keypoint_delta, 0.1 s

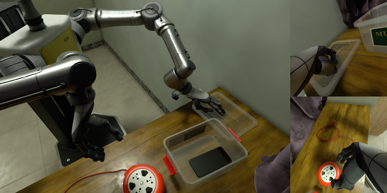R -136 441 247, 64 75 -20, -75 53 -39, 57, tips 13 14 134, 25 87 135, 6 88 135, -11 88 131. L 222 686 537, 15 96 -21, -97 19 16, 34, tips 29 -90 94, 26 -136 123, 7 -145 126, -14 -139 120. Camera 684, -6 71 70, 100 8 0

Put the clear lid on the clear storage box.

R502501499502498503495502499t500500500m500500500 L493507516501498500492501501t500500500i500500500m499507503r499502501
